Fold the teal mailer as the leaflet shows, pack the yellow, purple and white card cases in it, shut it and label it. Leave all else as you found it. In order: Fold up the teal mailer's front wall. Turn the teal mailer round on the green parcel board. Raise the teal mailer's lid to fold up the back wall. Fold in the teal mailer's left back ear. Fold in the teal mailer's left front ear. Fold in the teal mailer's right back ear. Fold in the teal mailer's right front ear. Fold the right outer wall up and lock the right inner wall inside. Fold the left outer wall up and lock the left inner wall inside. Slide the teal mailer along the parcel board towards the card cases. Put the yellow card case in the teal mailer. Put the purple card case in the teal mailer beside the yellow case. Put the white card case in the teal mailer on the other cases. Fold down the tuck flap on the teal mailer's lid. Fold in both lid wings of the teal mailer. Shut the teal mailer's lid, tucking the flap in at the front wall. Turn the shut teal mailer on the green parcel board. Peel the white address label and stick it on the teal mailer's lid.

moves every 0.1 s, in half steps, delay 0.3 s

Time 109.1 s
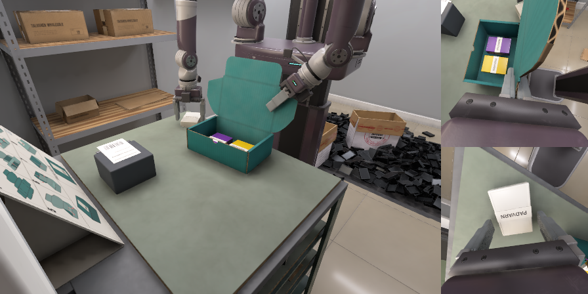C531 R469610480500600500599500487092e481484489 L538577433440575527559520578007e574465418

R503498501
R503498501500500500471
hold
R500498500
hold
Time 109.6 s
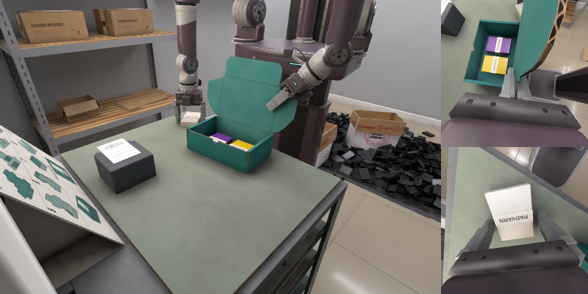C531 R470612480500600500599500487092e480487488 L538577433440575526559520578007e574465418

hold
R501500502500500500494
R500494500
R498468497
R494438485500502500500
R485418453500508500500
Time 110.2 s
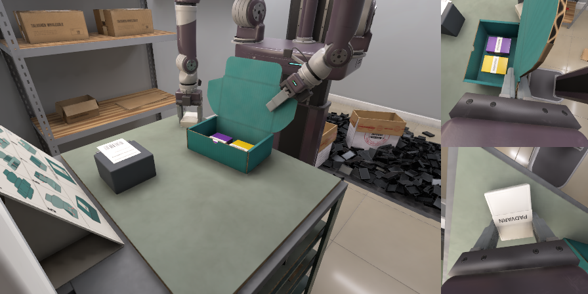C531 R470612480500600500599500487067e480487488 L538577433440575527559520578007e574465418

R479414422500516500500
R492422399502522499500
R511434388499528498500
R534448385499530498500
R555462385499528498500
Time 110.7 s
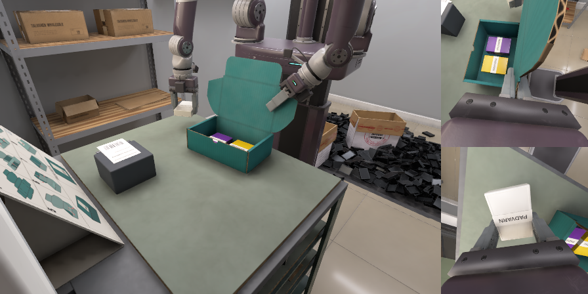C531 R466594468499600500598501479067e486475487 L538577433440575526559520578007e574465418

R573478388497528499500
R584492396497530499500
R595508408499530498500
R600520421499526498500
R595534449497516499500
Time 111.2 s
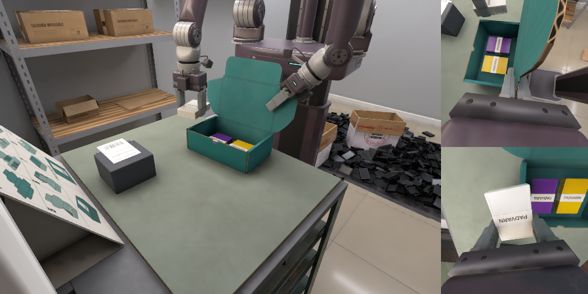C531 R478584438499600500589501454067e498471475 L538577433440575527559520578007e574465418

R580546476
R549564493499502498500
R519578501
R502568503
R499546503
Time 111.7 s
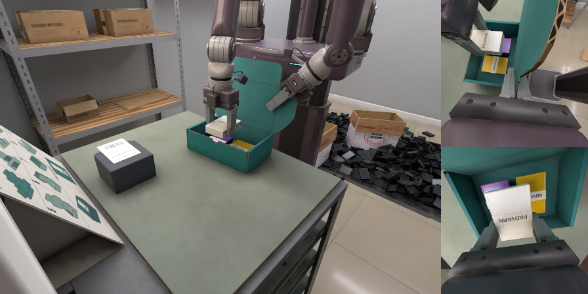C531 R501593422499600500580501440067e511479463 L538577433440575527559520578007e574465418

R499522503
hold
hold
hold
R500502504500500500513
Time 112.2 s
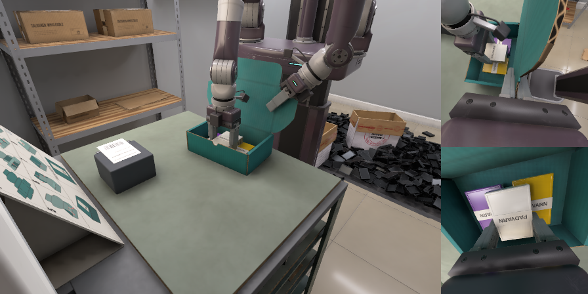C531 R502605422500600500580500440067e511489458 L538577432439575526559521578007e575465418

R502498503
R501482502
R501466502
R499448503
R499440503
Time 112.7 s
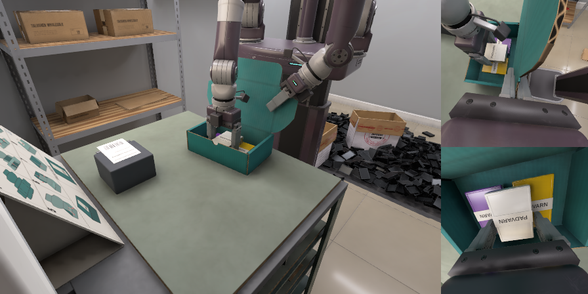C531 R502605422500600500580500440080e511490458 L538577432440575526559520578007e575465418

R499458503
hold
hold
hold
R501498502
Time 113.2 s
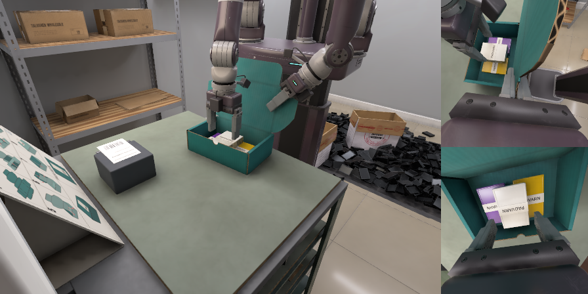C531 R502594422500600500580500440080e512481462 L538577433440575526559520578007e575465418

hold
hold
R499498503
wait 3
R500436500500500500460
R501376497499500498460
R507352501496500497460
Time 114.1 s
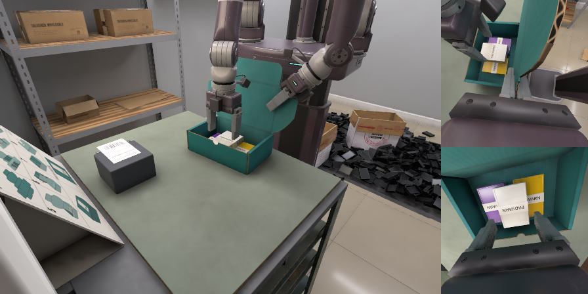C531 R502594422500600500580500440080e512481462 L538577432440575527559520578007e575465418

R513350507494500494460
R524354514491500484500
R538358522487500477500 L498500501500500500500
R555366536484498475500 L493502492511500491500
R570384550484498475500 L486506483523500485500
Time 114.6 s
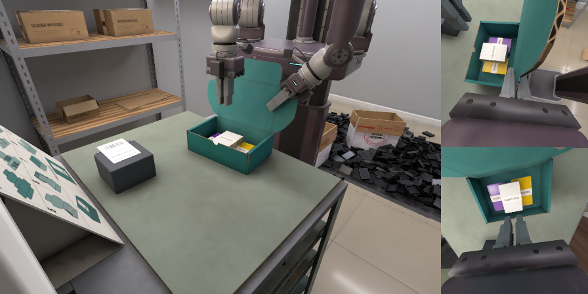C531 R503569422501600498580498440011e515462474 L538577432440575527559520578007e574465418

R586430564486500476500e528446592 L483510478528500480500e484508479
R589482565488500479500 L486514478526500481500
R558534538e513490536 L491516484517500486500e478516473
R516566505
R483552466501500497500
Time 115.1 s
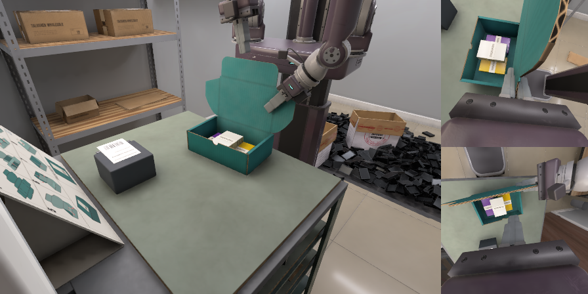C531 R519535433522596482577472443000e521444499 L536577430447576537561503579007e572464415

R464528444
R459530443
R462546448 L501514502500500500500
R475562464 L503514505
R488572482
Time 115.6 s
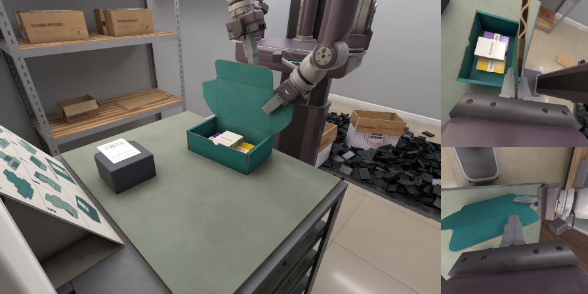C531 R523545433528594480575466444000e520447495 L534577427452576543560493579007e570465412

R500570500
R506558510
R506538510
R506520506
hold
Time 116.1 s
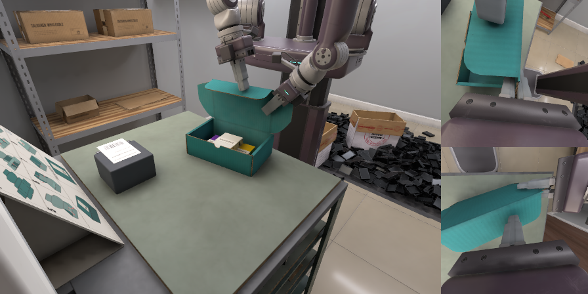C531 R517559424528594479575465444000e514457482 L534577427452576543560493580007e570465412

hold
hold
R494472490500492500540
R481440483500488500540 L501512502
R464426502500490500528
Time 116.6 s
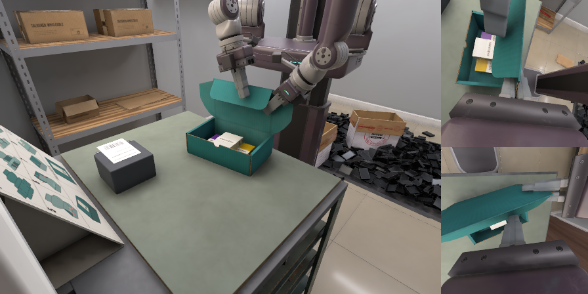C531 R518565426527594479575465444000e514459480 L534577427452577543560493580007e570465413

R453426531503500498500
R448440554514528488500
R449458568526556476500 L499510503
R452476575532570471500
R456490582534574467500
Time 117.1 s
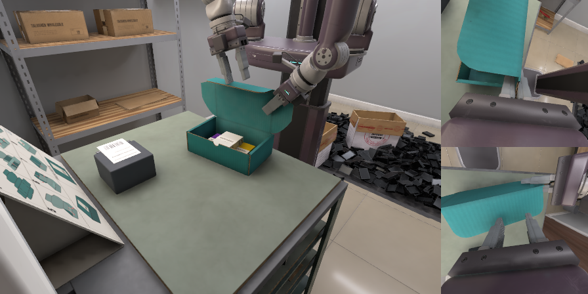C531 R511551427529594481578465448046e513453486 L535577427452576544560492579007e570465412

R461502586536574466500e461488524 Le498510497
R464510587536576466500
R465518584535576469500 L501510502
R469526584535576469500
R471538578536576466500
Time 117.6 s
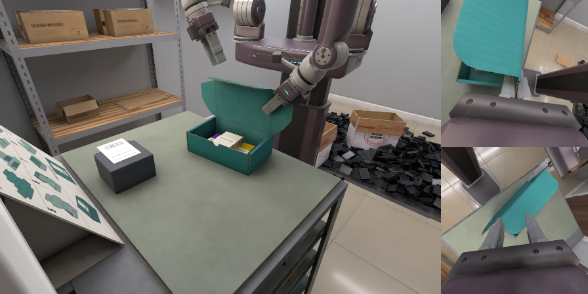C531 R498546447543588483523471407046e504448496 L534577427452576543560493579007e570465413

R472550568533570470500
R477568549523544480500
R485580531509518491500
R495574512502506495500
R501560497499502494500
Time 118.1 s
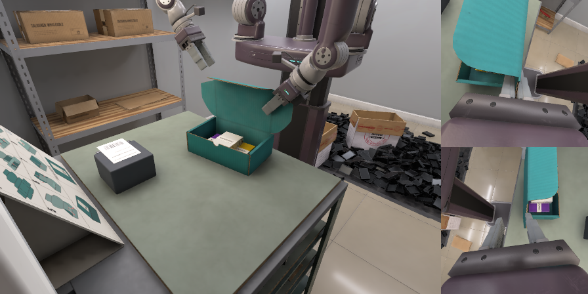C531 R490553466555580475458501409046e489451502 L535577427452577543560493580007e570465413

R498550488497500495500
R493540479496502497500
R492524461497502499500
R492510445
R506506437
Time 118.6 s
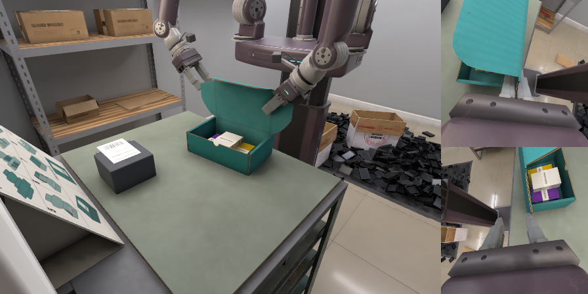C531 R486572471560575471446511416046e475466499 L534577427452577543560493580007e570465413

R520504438
R532502443500500500500
R540500448
R548500459
R548498471
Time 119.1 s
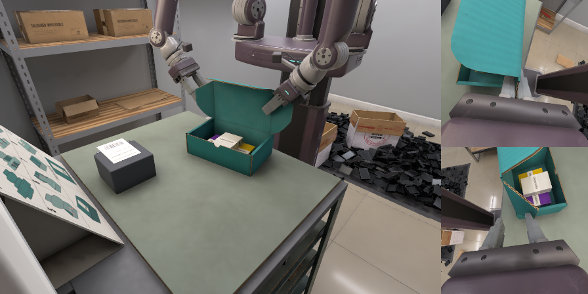C531 R485576459560574470446510417046e475471490 L534577427452576543560493580007e570465413

R532498484
R514498497
hold
hold
hold
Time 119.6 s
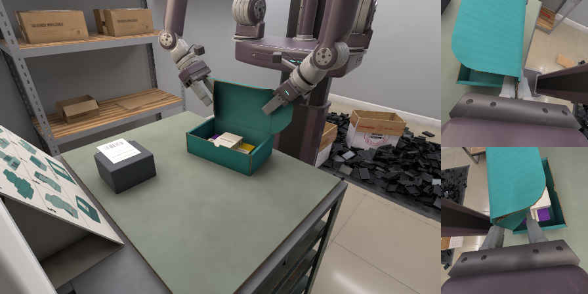C531 R495576447560574470446510417046e481471483 L534577427452576543560493580007e570465413

hold
R502498499
R503500496
hold
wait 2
R505498502500500500460 L502508503
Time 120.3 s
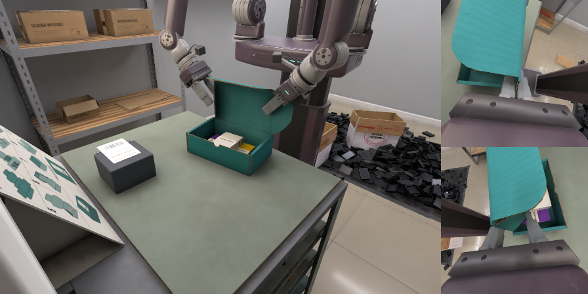C531 R496576447560574470446510417046e481471483 L534577427452576543560493580007e570465413

R508498507500500500460 L502506503
R511498508500500500460 L502504503
R508498507500500500492 L503500505
R511498508
R511498508
hold
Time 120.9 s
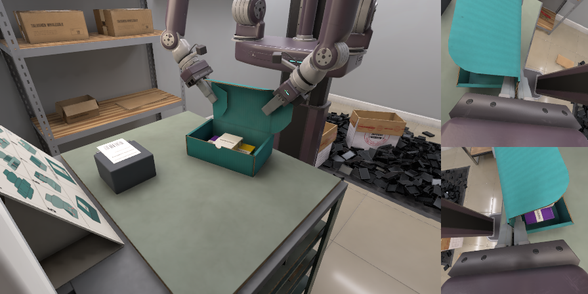C531 R497576448560574469445510417007e482470483 L534577427452576543559493580007e570465413

hold
hold
R504500503 L497500504500500500539
R504504503 L500498500502492499500
R503506501 L509494495503484496500
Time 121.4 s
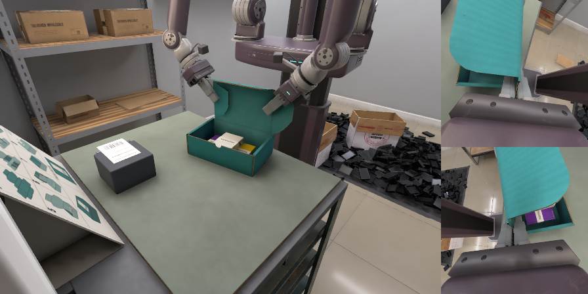C531 R498576449560574469445510417007e482470484 L535577427452576543560493580007e570465413

R503510501 L530478481503488496500
R504512503 L552466466502494499500
R504512503 L568474457
L577486457
L576496464
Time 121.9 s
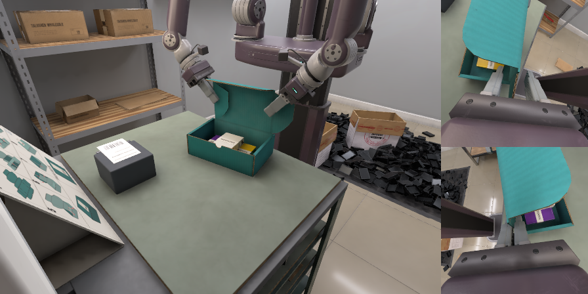C531 R498577449560574469446510417008e482470484 L539574424450576540553490585046e573463413

L571502479
L561508507
L547512531
L524514546
L501516547
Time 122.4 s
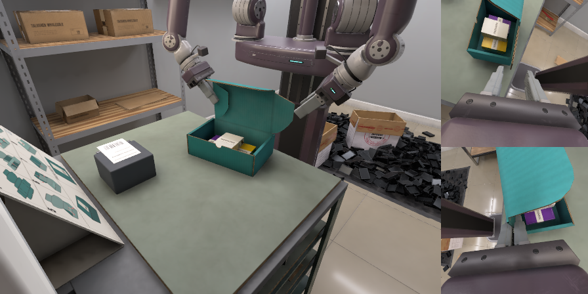C531 R498577449560574469445510417007e481471484 L558572415449576540552490585046e590461408

L480516530501502502500
L464514506503500505500
L456510483
L453506469
L447502475501500502500
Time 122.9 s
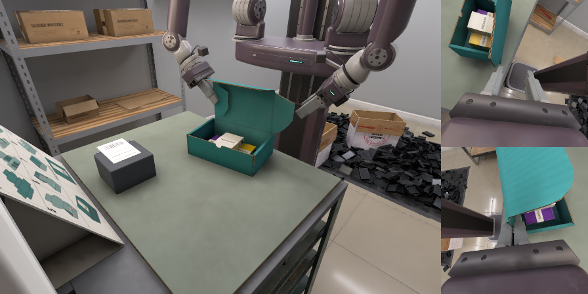C531 R498577449560574469445510417007e481471483 L560576424449576541553490585046e592463407

L440502490
L433502503
L436502513
L441500526
L453498531
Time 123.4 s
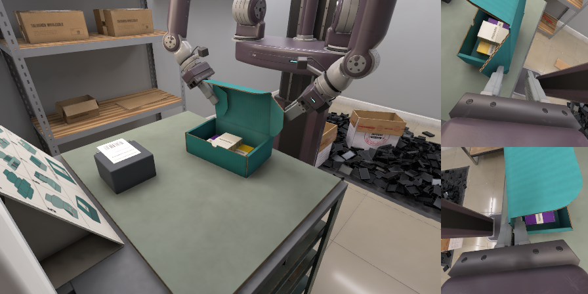C531 R498578449560574469445510417008e482471483 L545578419448574542552489585046e581467406

L474496524
hold
L500498504
hold
L501500502500500500460
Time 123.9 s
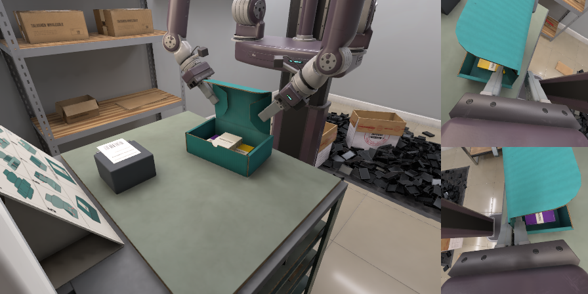C531 R498578449560574469445510417008e482471483 L533578424447574541552490585046e571467411

L501500506500500500460
L504498511500502500474
L503498510
L501498511
L502498512
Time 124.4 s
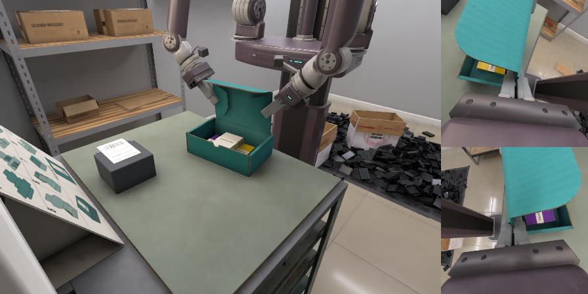C531 R498578449560574469445510417008e481471483 L533578424447574542552490585007e571467411

L502498512
L500498509500500500500
hold
hold
hold
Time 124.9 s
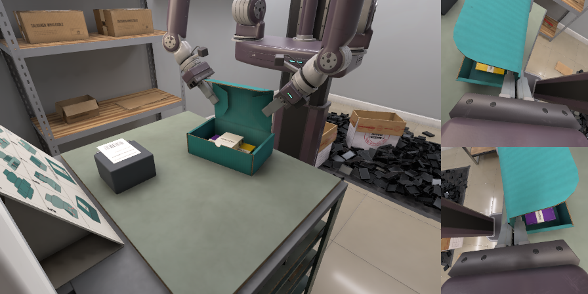C531 R498578449560574469446510417007e481471483 L534578426447574541552490585007e571467412

hold
L498498505
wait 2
R513502502499506503500 L500500500499506503500
R519502505497512504500 L503498496496512505500
R523500508496514505500 L502498495495516503500
R521500509496514505500 L502498495495516503500
R520500507495512503500 L502498495495514503500
R518500508495512503500 L500498496495514503500
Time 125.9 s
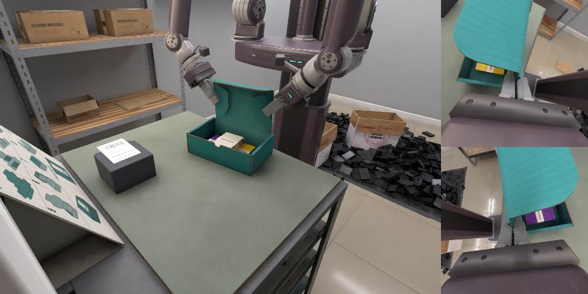C531 R499578450558574466442508419007e482470485 L534578426448574542555492583007e572467411

hold
L499500503
hold
hold
R495498491503498498540 L491500496503502498540
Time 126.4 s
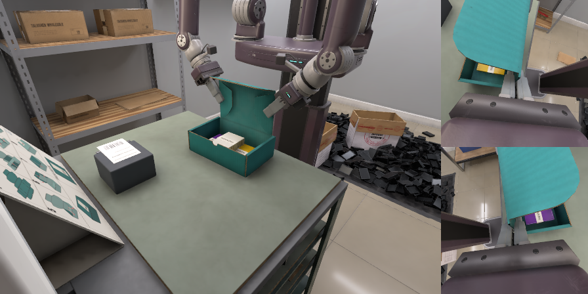C531 R502578451551574457433503426007e485468488 L535578423451575545565497576007e572467410

R484492484507498496540 L482500489504502495540
R477486483506496494540 L483496482506502494531
R473482492504496495513 L493490479
R468470509 L513474474503500498500
R464458525 L532460471
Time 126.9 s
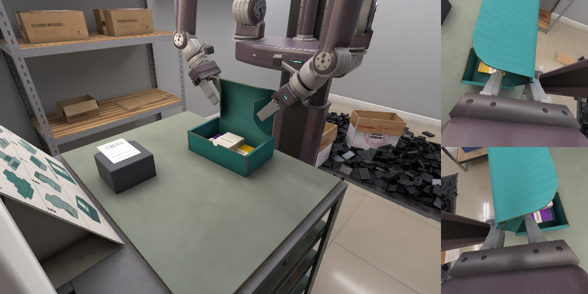C531 R500577449553575460434507425049e485468486 L532578422453574547566494575047e570468410

R460450534 L541450468
R461452536 L541452468
R474468524 L527470478
L509490492
hold
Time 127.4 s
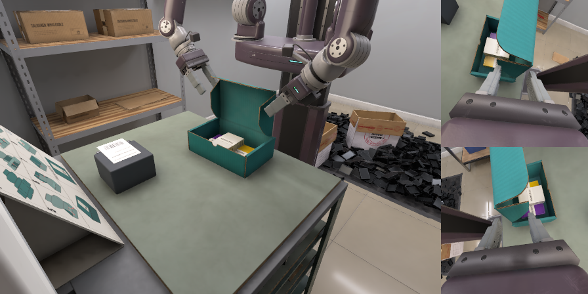C531 R491568453555574462435509424056e482463492 L537570414454574549565491575055e576463409

hold
hold
hold
hold
hold
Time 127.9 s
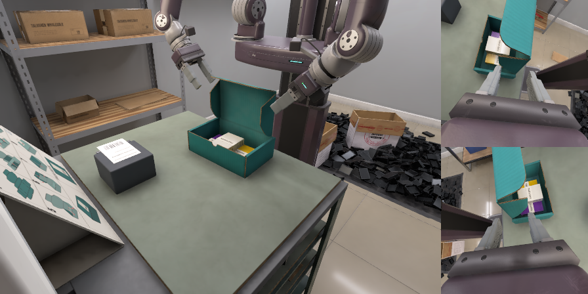C531 R488565455555574462436509424056e482461495 L540567411454574549566491575055e579461409

R499500503
L501498502
hold
hold
hold
R506470494493472529460 L526498510475528512460
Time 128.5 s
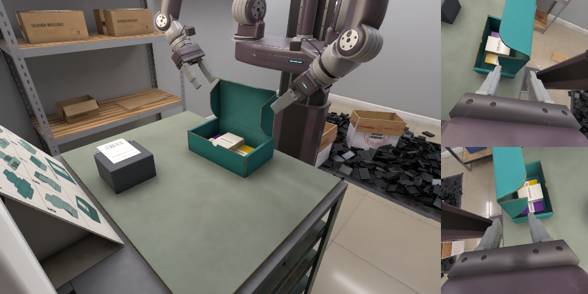C531 R488565456555574462435509424056e482461495 L540566411454574549566491575055e579461410

R508442486487442558460 L548496521452556525460
R516426475483424564460 L551498542447568528460
R520426461486418556473 L534502561452570525477
R526440444483414544500 L494504572454574524500
R531458428481414531500 L456506577455578523500
R538480424475418521500 L428508572459578525500
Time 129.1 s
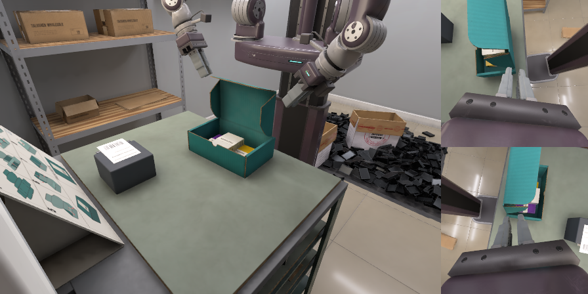C531 R489555452540588473467486407016e497449496 L547566416458580543585519548014e582456415

R546500426470422512500 L414506564464576529500
R558522431461430508500 L400502563465572531500
R564534439457442506500 L399496561467560532500e451506552
R542526465471466502500e504516486 L434494542480536522500e473504534
Re497506490 L475494516
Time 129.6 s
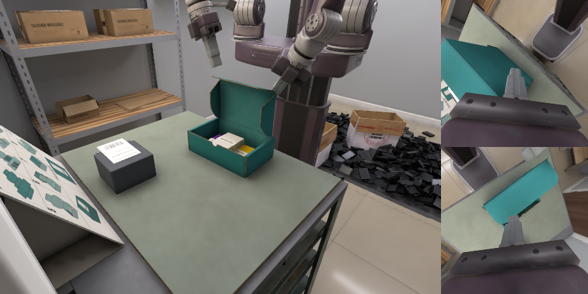C531 R498546434530593480546468417000e508447490 L536569434466587536584545472000e572453431

hold
hold
hold
hold
R494518494 L492500491
